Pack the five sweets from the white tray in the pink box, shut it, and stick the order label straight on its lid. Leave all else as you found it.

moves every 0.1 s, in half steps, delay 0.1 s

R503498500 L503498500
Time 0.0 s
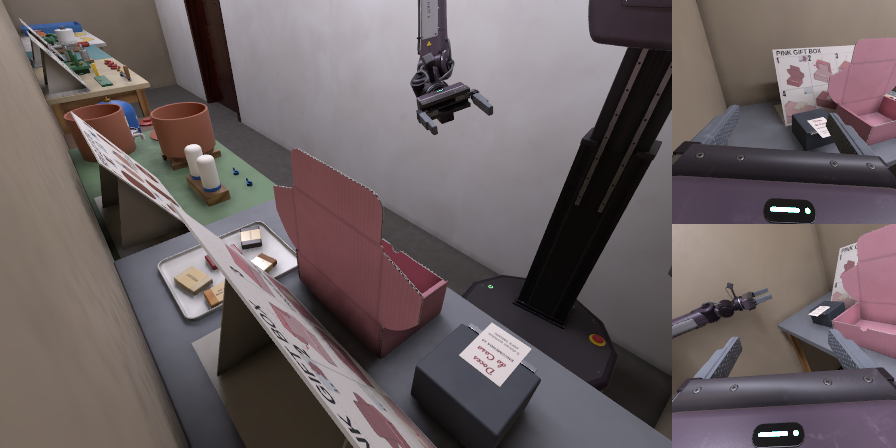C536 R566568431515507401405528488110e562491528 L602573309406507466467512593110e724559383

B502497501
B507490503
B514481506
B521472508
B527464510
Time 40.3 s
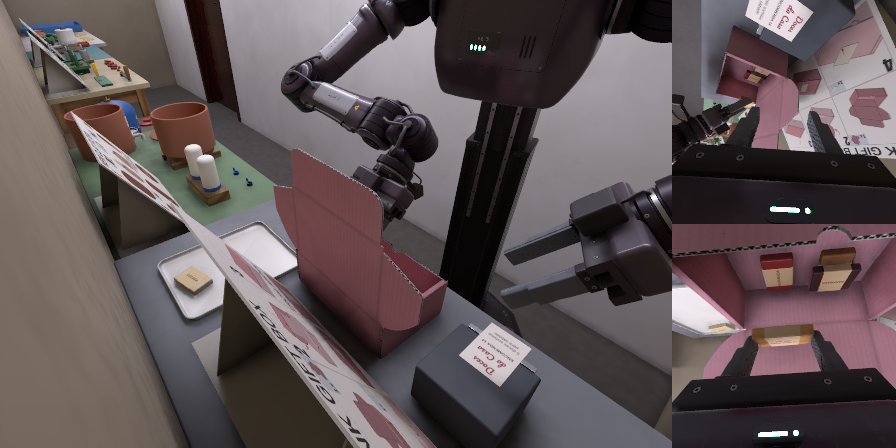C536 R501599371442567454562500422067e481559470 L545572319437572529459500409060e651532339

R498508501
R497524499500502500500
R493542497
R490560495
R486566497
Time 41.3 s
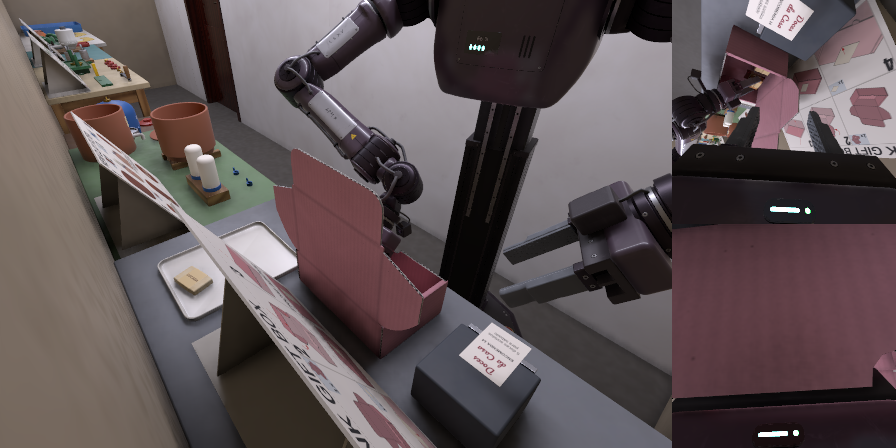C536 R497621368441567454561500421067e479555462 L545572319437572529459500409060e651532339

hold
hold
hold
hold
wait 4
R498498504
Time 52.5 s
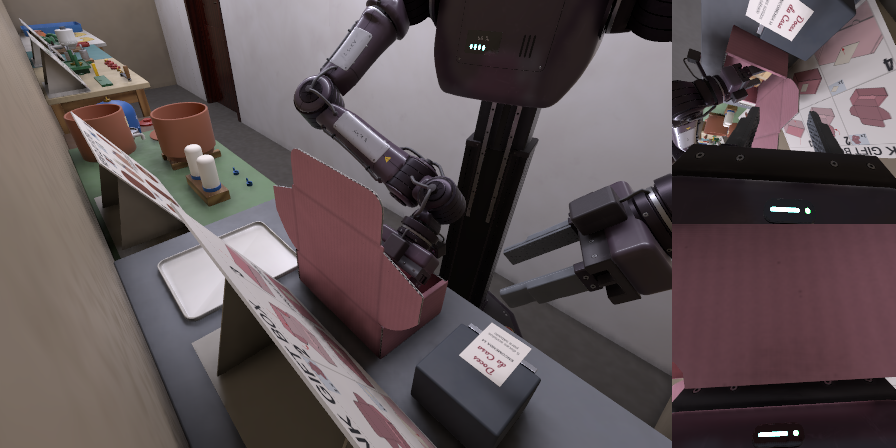C536 R510619352439564453561501421079e490561447 L545572319437572529459500409060e651532339

R502482503 L498524497496500493497e487492494
R504462507 L496554486492500486494e475488490
R508436509 L493576478487500480500
R512416511 L496592474486500473495
R513406513 L495600473485500472500
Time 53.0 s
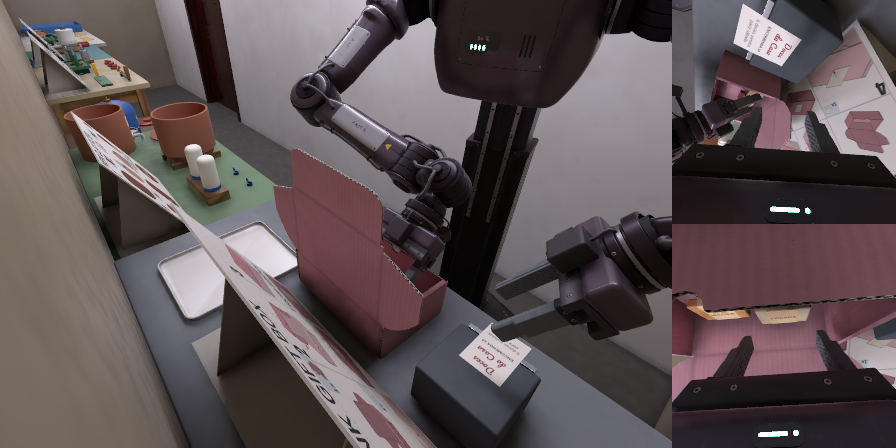C536 R511608353439564453561500421079e489560447 L544585315446581523458499409050e646530337

R513408513 L496594474484502475500
R508442509 L499556487489500483500
L501516497
R502498503
hold
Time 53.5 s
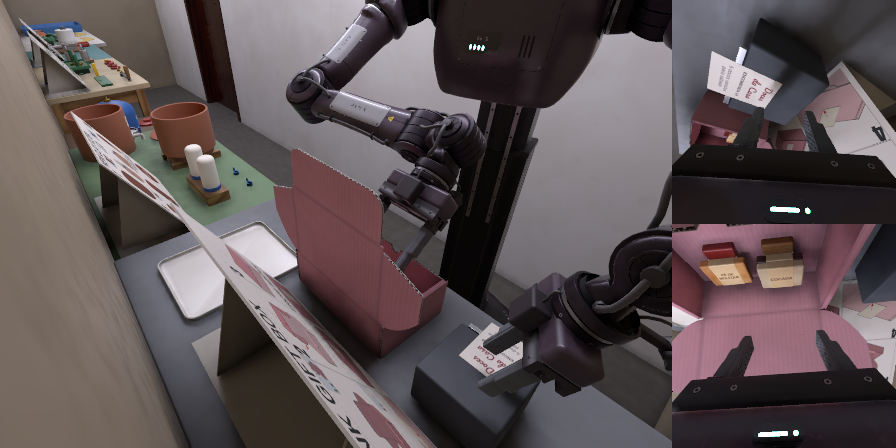C536 R514593355439564453561501421079e487558447 L543601310459590516458497409050e635533336

R499500503
hold
L499498506
R499500503
R499500503 L499496506
R499500503
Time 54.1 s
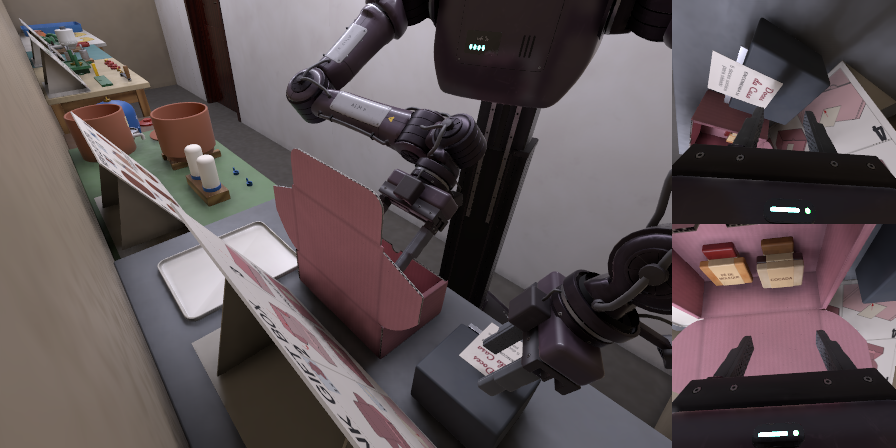C536 R514593355439564453561501421079e487558447 L543601310459590516458497409050e635533336

hold
hold
R499496503 L502496503
R499488503e502494503 L502486503e494486499
R499474503e502480503 L499474503e493472500
R500462504e503466501 L499462503e492462498
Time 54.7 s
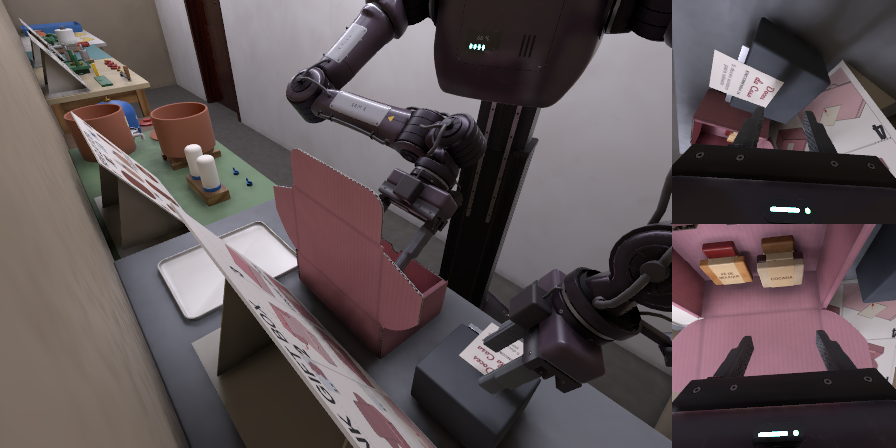C536 R513592355439564453561501421079e487557448 L543600311459590516458497409050e635531336

R500454504e502462499 L500454504e493458500
R499446503e503462501 L499444503e494454499
R499450503e503462501 L499448503e492456498
R499458503e503462501 L499456503e493460500
R499460503e503462501 L500462504e493460500
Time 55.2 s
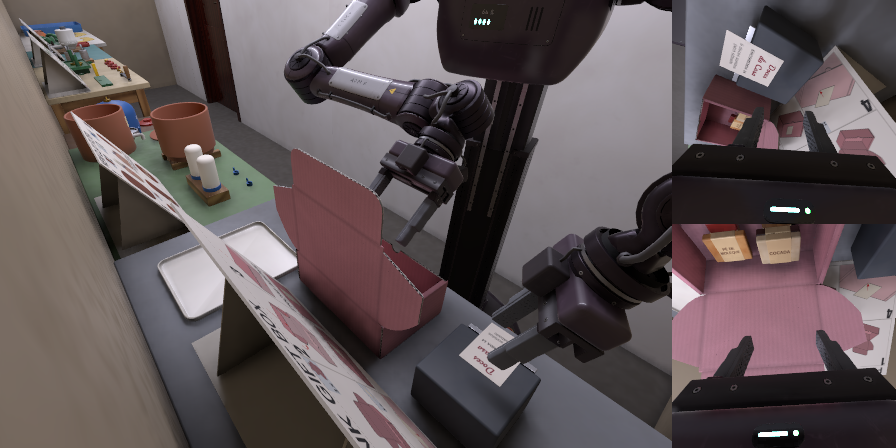C536 R514580355439564453561501421079e487546448 L543587310459590516458497409050e635520336

R501458502e503462501 L500460504e493458500
R501456502e503462501 L499454503e493458500
R500456504e503462501 L501454502e493458500
R500458504e503462501 L500458504e493460500
R499458503e503462501 L500458504e493460500
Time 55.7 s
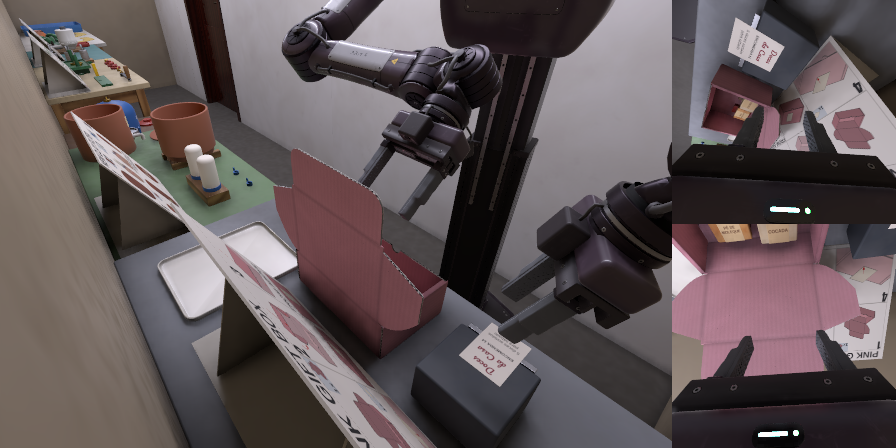C536 R514568355439564453561501421079e487534448 L543576310459590516458497409050e635508336

R499456503e503462501 L499456503e492458498
R499460503e503462501 L499458503e490458499
R499460503e503460501 L500458504e491460501
R500464504e503460501 L500464504e491460501
R500474504e503466501 L500474504e491466501
